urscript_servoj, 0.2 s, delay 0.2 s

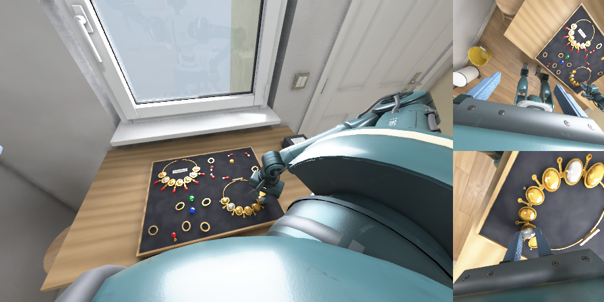R joints 71 88 -117 130 -124 57 -59, 241 -356 847, 1 0 -100, 93 36 1, 27. L joints 136 37 -104 100 -52 98 -119, 389 150 1276, 0 0 -100, 0 -100 0, 110. Torso joints 471. Base. Head -39 44. Camera 93 -52 1403, 56 -46 -69, -63 -77 0
servoj([1.2374, 1.5375, -2.0359, 2.2605, -2.1721, 0.9897, -1.0303]) # right
rq_move(193) # right
servoj([2.3721, 0.6517, -1.8156, 1.7521, -0.9106, 1.7175, -2.0696]) # left
rq_move(0) # left
set_torso([0.471])
set_base([0.000, 0.000, 0.0000])
set_head([-0.6875, 0.7670])

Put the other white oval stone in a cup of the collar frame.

servoj([1.2175, 1.5147, -2.0459, 2.2401, -2.1944, 0.9654, -1.0107]) # right
rq_move(207) # right
set_head([-0.6851, 0.7663])
